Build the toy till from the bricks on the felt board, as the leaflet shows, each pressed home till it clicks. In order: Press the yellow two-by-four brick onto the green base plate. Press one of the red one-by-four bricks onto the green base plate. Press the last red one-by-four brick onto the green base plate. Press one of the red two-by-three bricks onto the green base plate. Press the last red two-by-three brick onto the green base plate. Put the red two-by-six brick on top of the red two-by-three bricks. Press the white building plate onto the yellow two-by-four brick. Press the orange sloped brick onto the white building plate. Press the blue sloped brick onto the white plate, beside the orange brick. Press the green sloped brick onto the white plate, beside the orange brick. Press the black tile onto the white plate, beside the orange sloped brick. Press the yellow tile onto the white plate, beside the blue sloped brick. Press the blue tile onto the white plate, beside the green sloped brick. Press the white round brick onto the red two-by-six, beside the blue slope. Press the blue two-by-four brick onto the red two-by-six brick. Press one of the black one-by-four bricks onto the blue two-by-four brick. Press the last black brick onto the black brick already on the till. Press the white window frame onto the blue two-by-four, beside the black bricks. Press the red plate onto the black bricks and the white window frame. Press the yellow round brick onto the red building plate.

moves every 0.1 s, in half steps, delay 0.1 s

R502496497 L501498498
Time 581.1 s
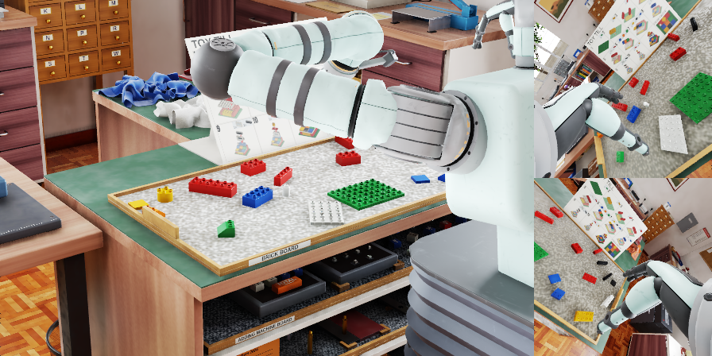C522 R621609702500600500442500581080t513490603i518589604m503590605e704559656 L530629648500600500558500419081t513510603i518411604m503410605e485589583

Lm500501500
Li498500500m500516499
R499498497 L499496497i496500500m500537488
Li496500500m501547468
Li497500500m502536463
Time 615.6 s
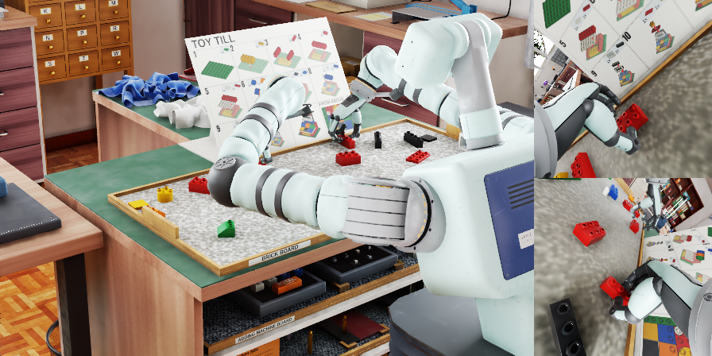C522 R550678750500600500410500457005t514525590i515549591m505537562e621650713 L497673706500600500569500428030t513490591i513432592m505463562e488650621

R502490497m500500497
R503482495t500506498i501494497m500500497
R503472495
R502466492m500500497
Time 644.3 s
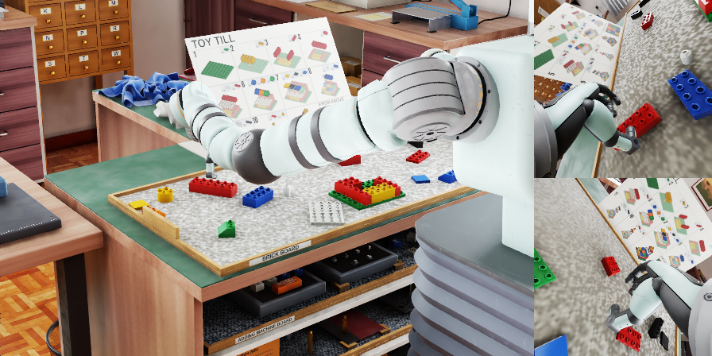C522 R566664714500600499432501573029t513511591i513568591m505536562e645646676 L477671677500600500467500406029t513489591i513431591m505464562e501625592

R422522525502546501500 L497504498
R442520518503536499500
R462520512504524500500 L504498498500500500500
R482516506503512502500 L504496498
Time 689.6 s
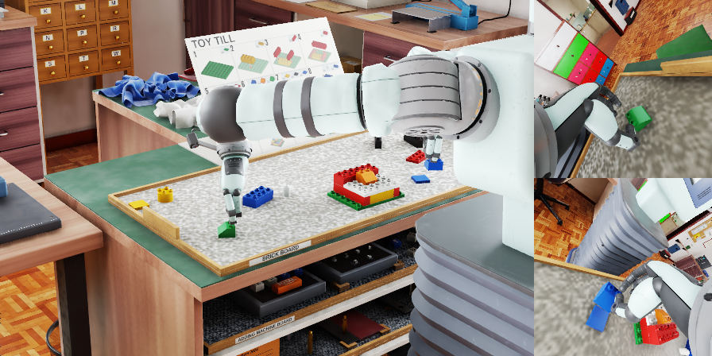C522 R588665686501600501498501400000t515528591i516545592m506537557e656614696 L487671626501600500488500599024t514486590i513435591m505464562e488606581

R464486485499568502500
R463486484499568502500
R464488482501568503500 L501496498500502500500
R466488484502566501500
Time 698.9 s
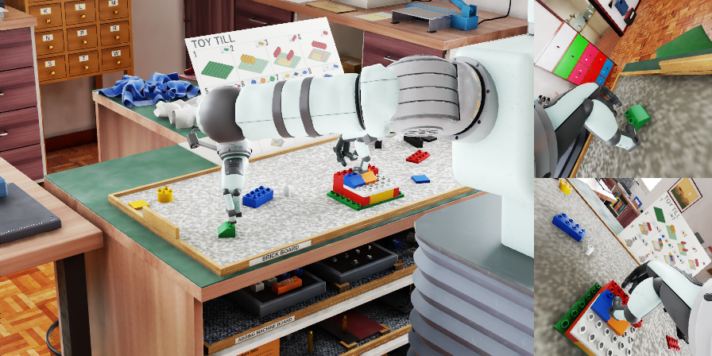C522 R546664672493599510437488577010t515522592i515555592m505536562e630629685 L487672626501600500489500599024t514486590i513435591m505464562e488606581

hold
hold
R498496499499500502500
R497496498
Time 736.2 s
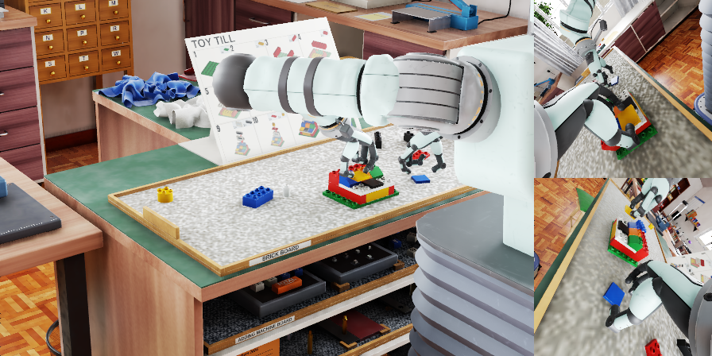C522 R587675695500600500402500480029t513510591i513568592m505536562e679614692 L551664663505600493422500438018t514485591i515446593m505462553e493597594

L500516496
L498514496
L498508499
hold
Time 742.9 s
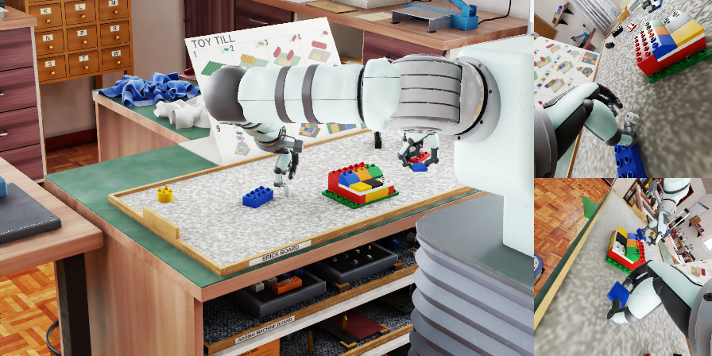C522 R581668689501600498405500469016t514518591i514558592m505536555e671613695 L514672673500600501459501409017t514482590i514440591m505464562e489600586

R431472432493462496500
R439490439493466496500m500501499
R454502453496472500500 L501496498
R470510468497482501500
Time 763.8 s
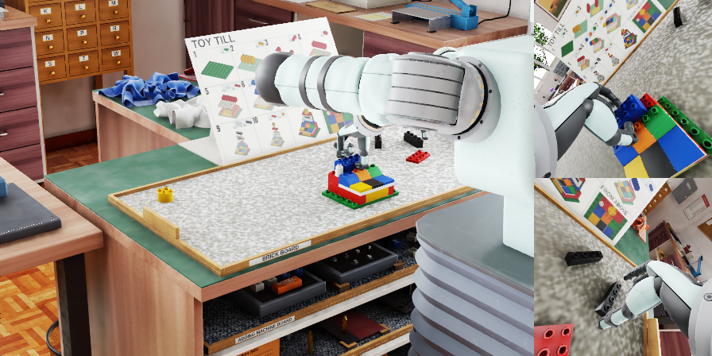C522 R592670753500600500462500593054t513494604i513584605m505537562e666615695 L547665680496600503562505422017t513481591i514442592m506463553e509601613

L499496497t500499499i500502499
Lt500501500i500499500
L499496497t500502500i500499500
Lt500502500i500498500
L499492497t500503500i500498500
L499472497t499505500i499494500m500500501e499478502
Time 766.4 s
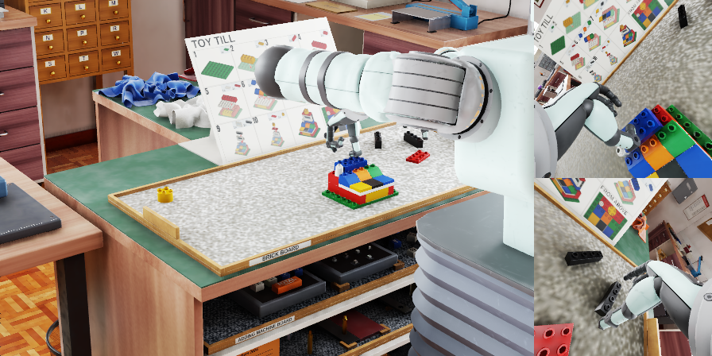C522 R592671753500600500462500593050t513496605i513582605m505537562e666615695 L543661685504600494562493422026t514487590i513434591m506464562e509597613

R499520494t500505494i500496494 L476490493
R499512494t500504494i500497494 L453494485
R499504497t500505494i500496494 L426498478502500501500
Rt500503499i500499501 L405500475
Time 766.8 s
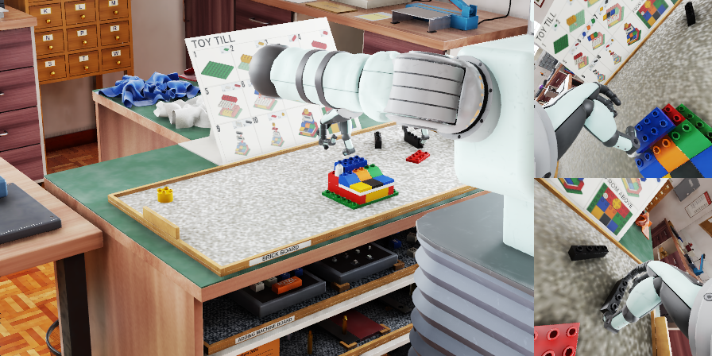C522 R592675753500600499463501593041t513502598i513576598m505537562e665617694 L536660684504600495562493422029t513489591i513432591m506464562e503597607

Rt500505502i500495503m500500499 L396504474502502501500
Rt500507503i501491503m500500497 L394506475e459500444
Rt500508502i501490501 L392508474503500502500e464498448
Rt500509499i501490499m500500497 L394510475
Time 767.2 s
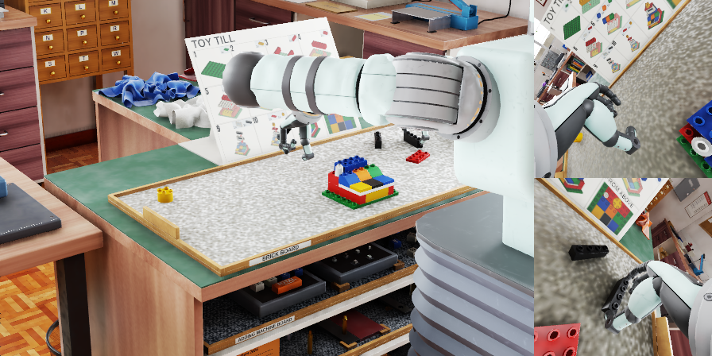C522 R592675753500600499463501593040t513503599i513576600m505537561e665617694 L515661679504600496562495421029t513489591i513432591m506464562e495597598

R502492497m500500497 L394510475
R502484497 L394510475502500501500
R499474497m500500497 L394512475503502502500
R497466493500498500500 L395512473
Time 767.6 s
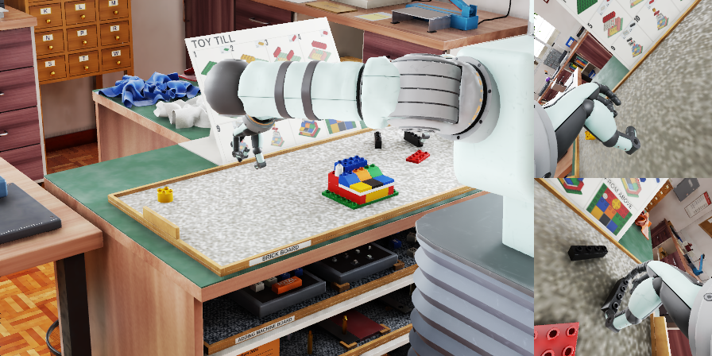C522 R592674753500600500463501593038t513505599i513576599m505537557e665616695 L491664674503600497562496421029t513489591i513432591m506464562e489598586

R489466479500486500500e504480505 L395512473502500504500
R476470462500472500500t500506500m500500498 L396512474
R463472442500458500500 L404512476503500502500
R453474427500446500500 L417512479
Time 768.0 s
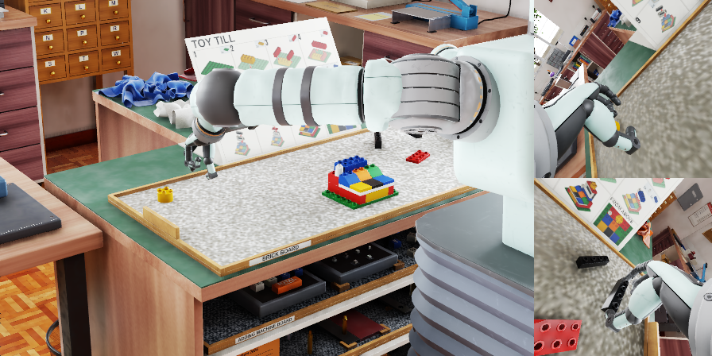C522 R588667747500600500450500586039t513504599i513576599m505537555e668612696 L465668668501600499561498421029t513489591i513432591m506464562e487600579

R449474419500438500500t500508500m500501498 L438512483
R446476415499436502500 L458510488501500503500
R447476414499436502500 L480510495
R447476414497436501500 L497508498
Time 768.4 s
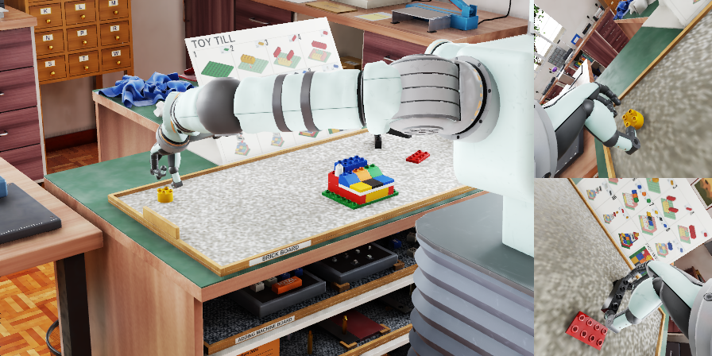C522 R578662731500600500420500559040t513504599i513575599m505538553e667611696 L452671665501600500561499421029t513489591i513432591m506464562e487603580

R446478415497436501500
R446478415499436502500
R445478414500436500500
R445480414500436500500
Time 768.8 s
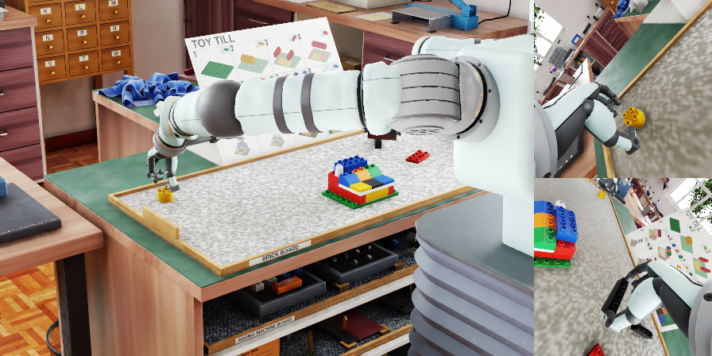C522 R566658713500600500401500515040t513504599i513575599m505538552e661611697 L452672666500600500561500421029t513489591i513432591m506464562e488604580

R447486414497436501500 L501498498
R448492416497438501500
R451494423500442500500
R457496432500450500500 L504496498
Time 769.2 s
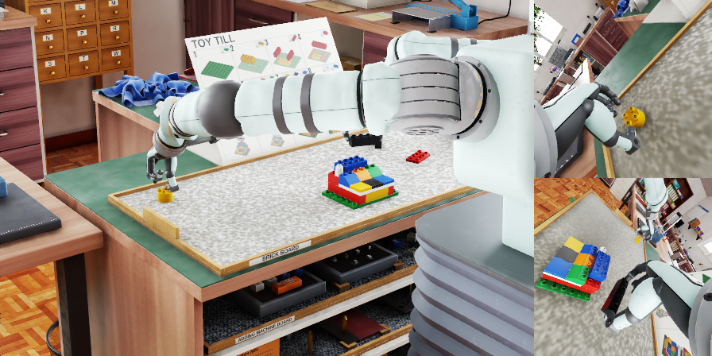C522 R552656692500600500408500462040t513504599i513575599m505538552e643613696 L451673666500600500561500421029t513489591i513432591m506464562e488604580

R469496448499462502500
R481500465499474502500
R493504481500488500500
R500506493
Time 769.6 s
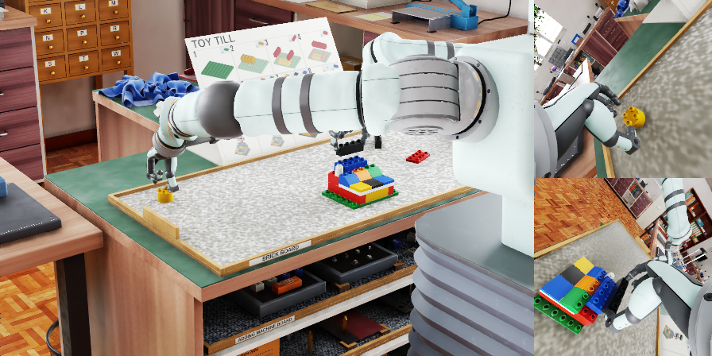C522 R546656682500600500421500439040t513504599i513575599m505538552e635614694 L451673665500600500561500421029t513489591i513432591m506464562e488604580

R503504499500500500500
hold
hold
R503496499
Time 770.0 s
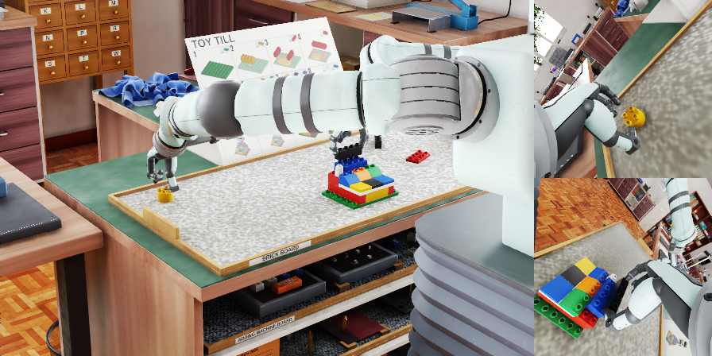C522 R546657682500600500421500439040t513504599i513575599m505538552e635615693 L451673665500600500561500421029t513489591i513432591m506464562e488604580

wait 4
R504498500 L506496499e500496507
Rt501509500 L507494500
L504494500
hold
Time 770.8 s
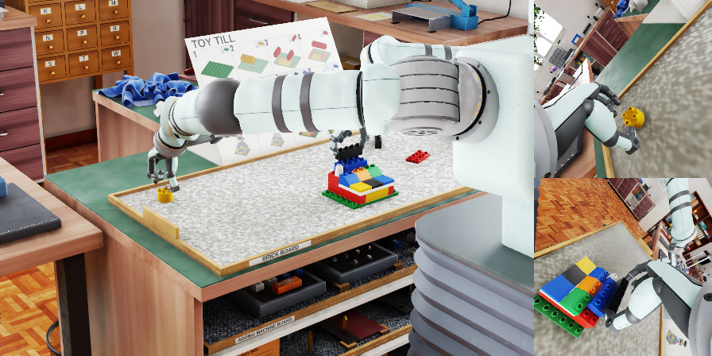C522 R546657682500600500421500439040t513504599i513575599m505538552e635615694 L452672666500600500561500421029t513489591i513432591m506464562e487603580

hold
R503500499502500501500
R501500498
R501500498502500501500
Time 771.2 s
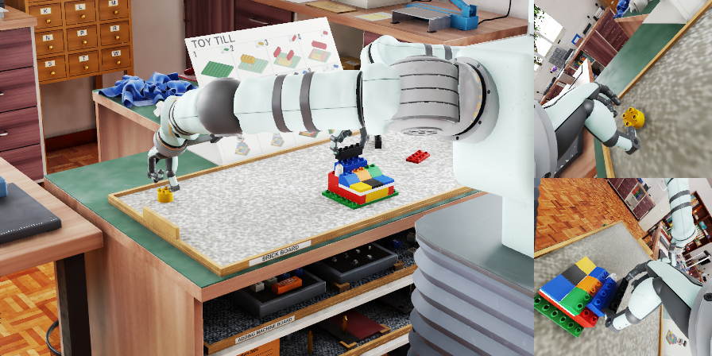C522 R546657683500600500421500439040t513504599i513575599m505538552e635615694 L452672666500600500561500421029t513489591i513432591m506464562e487603580

R501500498
R504504498
R504506498
hold
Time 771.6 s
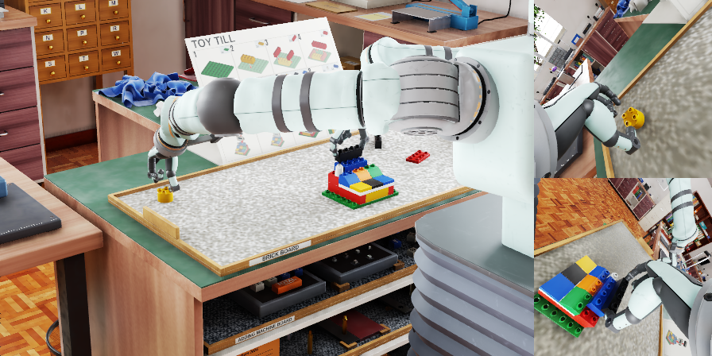C522 R546658682500600501421500439040t513504599i513575599m505538552e636616693 L452672666500600500561500421029t513489591i513432591m506464562e487603580

hold
R500502500499500494500t501511499i501488499m500500501
R500504500498500492500t502519497i502481497
R501508498t502525496i502475495
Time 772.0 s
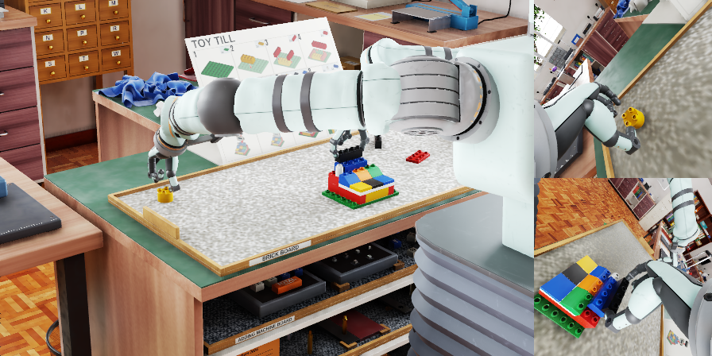C522 R546659682502600500421502439039t513504599i513575599m505538553e634615693 L452672666500600500561500421029t513489591i513432591m506464562e487603580

R503512499
R503516499
R503516499
R503516499m500500499
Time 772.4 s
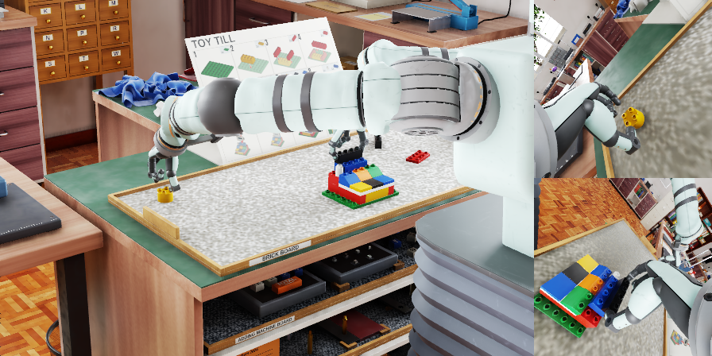C522 R546660682503600500421502439039t513504599i512574598m505538553e634616693 L452672666500600500561500421029t513489591i513432591m506464562e487603580

R503514499
R503508499
R503502499
R503502499
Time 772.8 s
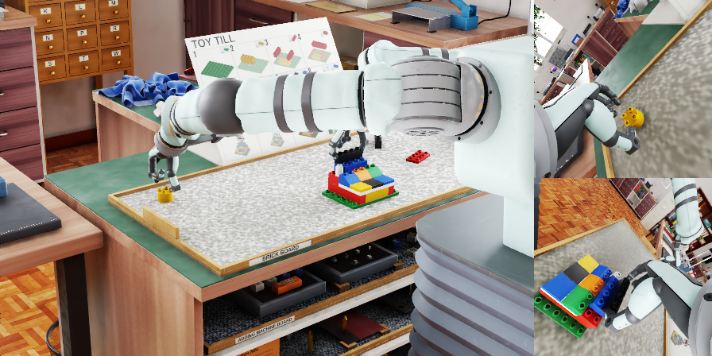C522 R546660682503600500421502439039t513504598i512574598m505538552e634616693 L452673666500600500561500421029t513489591i513432591m506464562e487603581

hold
hold
R503500499t500513499i501488499
R503498499500500500500t501500500i500499500
R503498499t500499501i500501501
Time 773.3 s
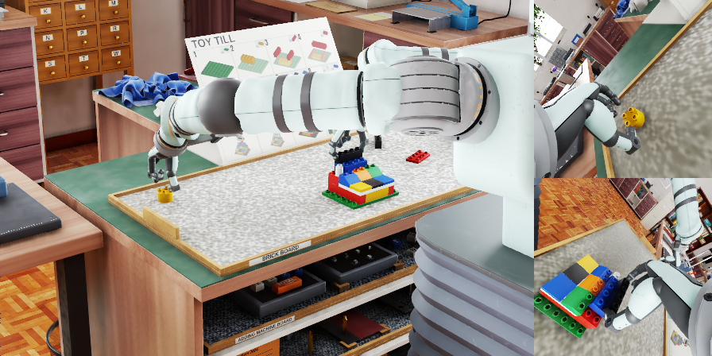C522 R546660682503600500421502439039t513504598i512574598m505538552e634616693 L452672666500600500561500421029t513489591i513432591m506464562e487603580

Rt500499503i500501503
R503496499t500499504i500501504
Rt500498505i500501505
R503492499t501493504i501506505m500499504
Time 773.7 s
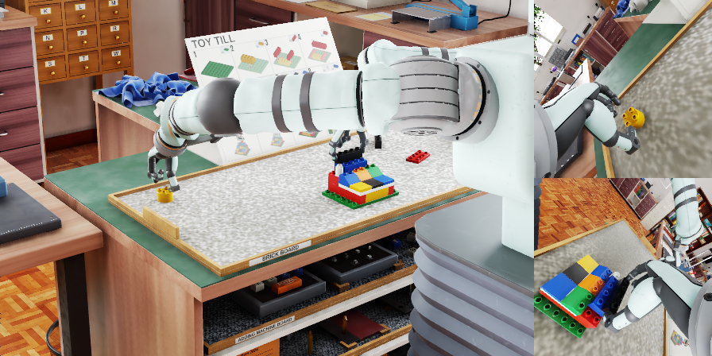C522 R546660682503600500421502439043t513501601i512577601m505538552e634616693 L452672666500600500561500421029t513489591i513432591m506464562e487603580

R503490499t500491501i501508502m500498506
R503486499i501507500m500499507
R501482498t499496499i501504499m500500505
R502478497m500500504
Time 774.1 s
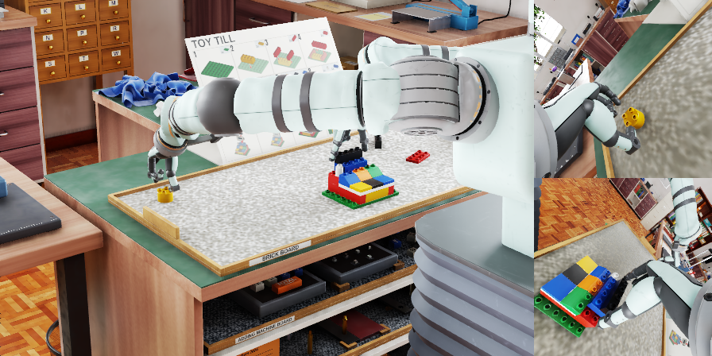C522 R546658683503600500421502439054t514493604i512584605m505536558e634615693 L452672666500600500561500421029t513489591i513432591m506464562e487603580

R504476498m500500503
R503484499t500499500
hold
hold
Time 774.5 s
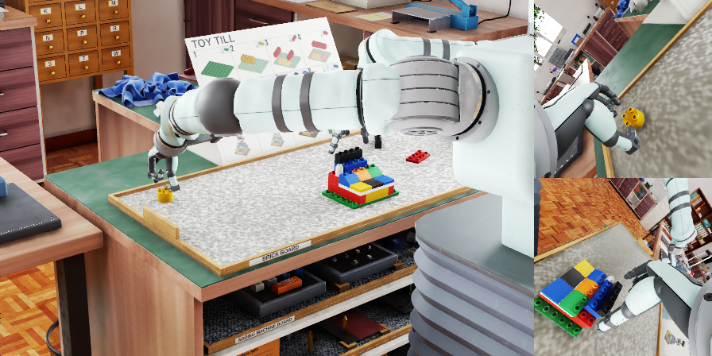C522 R546654682503600500421502439058t513491604i513588604m505536562e634613694 L452672666500600500561500421029t513489591i513432591m506464562e487603580

hold
R503486499t500502500i500499500
R504478500500502500500t500508502i500492502m500500499
R507484511500512500500t500503501i500499501m500501500
R511492528500526500500t500506502i500493502
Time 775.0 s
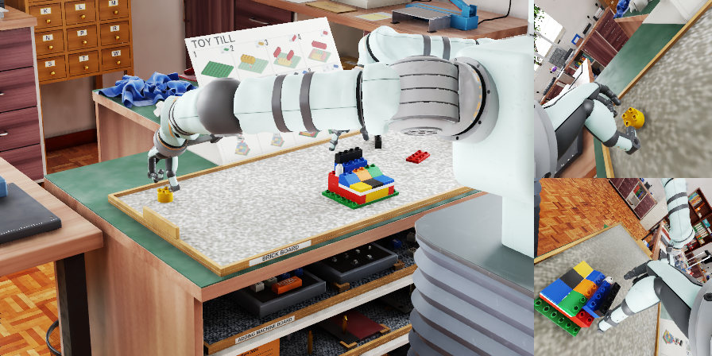C522 R546652683503600500421502439056t513492604i513585605m505536562e634611695 L452672666500600500561500421029t513489591i513432591m506464562e487603580

R518496544500542500500t500499500i500502500m500500501
R524498557501554503500
R525506562501560503500
R525512562500562500500
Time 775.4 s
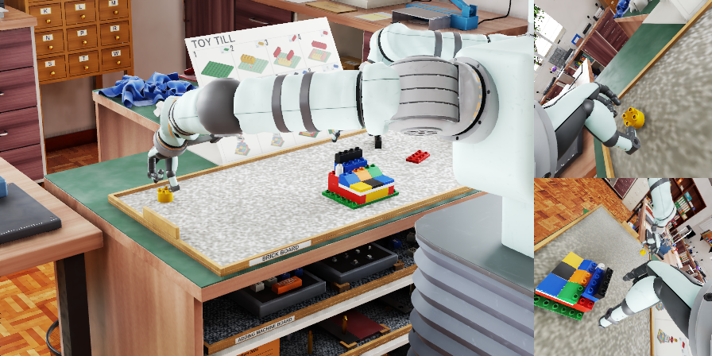C522 R550652694502600499404502471052t513495605i513583606m505537563e644610697 L452672666500600500561500421029t513489591i513432591m506464562e487603580

R525514562500562500500
R525516562502562501500
R525514562502562501500
R525514562502562501500
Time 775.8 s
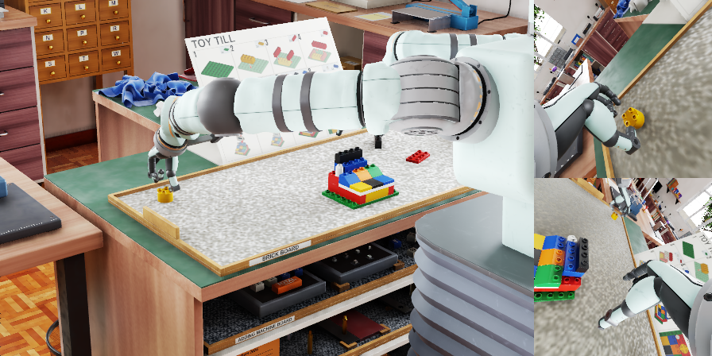C522 R555656708501600498402502518053t513494605i513584606m505537563e651609698 L452672666500600500561500421029t513489591i513432591m506464562e487603580

R525514562502562501500
R525514562502564501500
R524516564501564498500
R522516563501562498500
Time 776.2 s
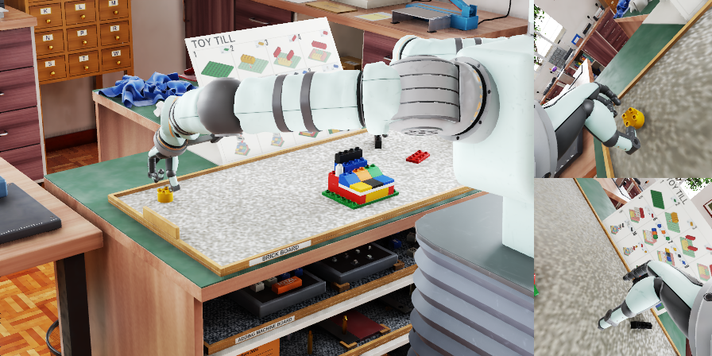C522 R560660722500600498422501562053t513494605i513584606m505537563e652610698 L452672666500600500561500421029t513489591i513432591m506464562e487603580

R523514561503562499500
R525514562503562499500
R523514561503562499500
R523514561501562498500
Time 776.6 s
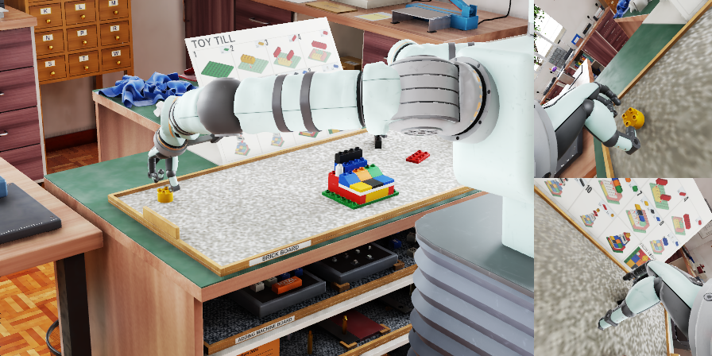C522 R565663737499600499459501591053t513494605i513584606m505537563e647612697 L452672666500600500561500421029t513489591i513432591m506464562e487603580

R522514556501556498500
R520514548503550499500
R514514534503538499500
R510514522501526498500
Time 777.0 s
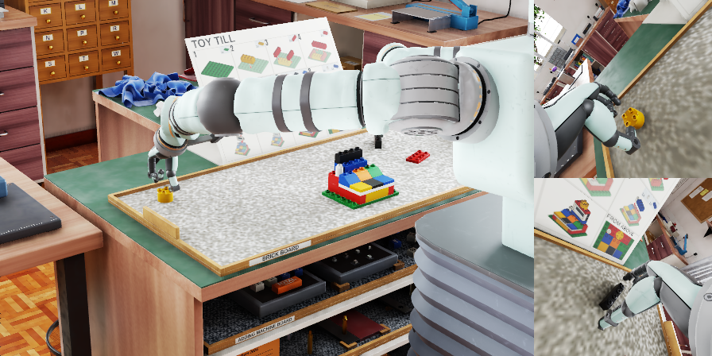C522 R569667749499600500499500600053t513494605i513584606m505537563e638613695 L452673666500600500561500421029t513489591i513432591m506464562e487603580

R506510509500514500500
R504508500500504500500
hold
hold
